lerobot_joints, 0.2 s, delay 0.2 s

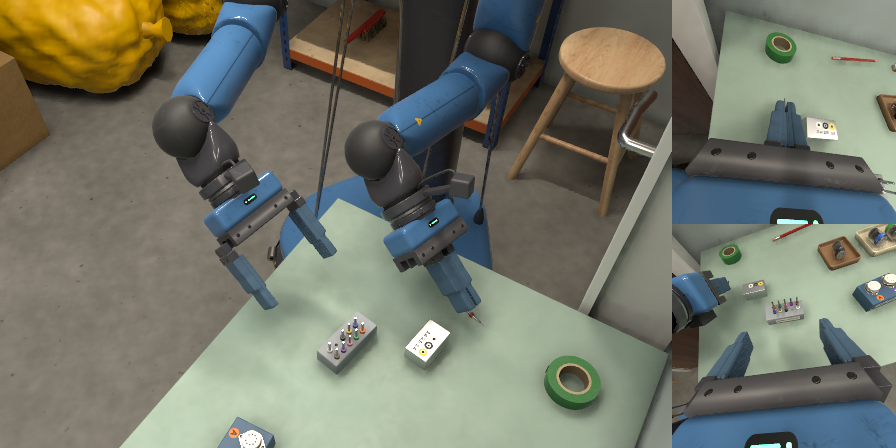R joints -23 32 67 45 -72 118, 608 167 83, 12 78 -62, 99 -15 0, 94. L joints -6 2 101 -53 -88 -97, 503 352 41, 25 77 -58, 97 -20 15, 2. Torso joints 672. Camera 976 480 744, -53 -37 -76, -55 84 -2
{"right_j1.pos": -22.6, "right_j2.pos": 31.9, "right_j3.pos": 67.2, "right_j4.pos": 45.0, "right_j5.pos": -72.0, "right_j6.pos": 117.7, "right_grip.pos": 100, "left_j1.pos": -5.6, "left_j2.pos": 2.2, "left_j3.pos": 100.9, "left_j4.pos": -52.8, "left_j5.pos": -87.8, "left_j6.pos": -97.4, "left_grip.pos": 2, "t1.pos": 671.7}

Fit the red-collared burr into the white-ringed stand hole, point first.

{"right_j1.pos": -22.6, "right_j2.pos": 31.9, "right_j3.pos": 67.2, "right_j4.pos": 45.0, "right_j5.pos": -72.0, "right_j6.pos": 117.7, "right_grip.pos": 100, "left_j1.pos": 1.4, "left_j2.pos": 5.1, "left_j3.pos": 110.1, "left_j4.pos": -35.5, "left_j5.pos": -95.8, "left_j6.pos": -78.1, "left_grip.pos": 0, "t1.pos": 671.7}
